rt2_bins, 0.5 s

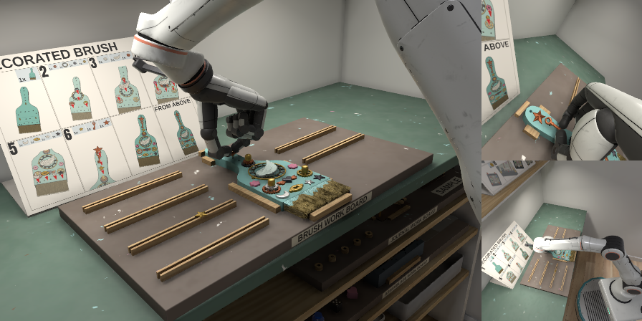R 590 -394 848, -4 -4 -100, -33 -94 5, 0, tips 25 54 154, 26 79 156, 9 64 89, -14 61 79, -31 59 72. Base. Camera 183 320 1205, 44 -80 -41, -89 -46 -4

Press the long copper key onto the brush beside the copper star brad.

0 128 128 125 128 128 128 255 128 128 128 128 128 128 128 128 128 128 128 128 128 128 128 128 128 128
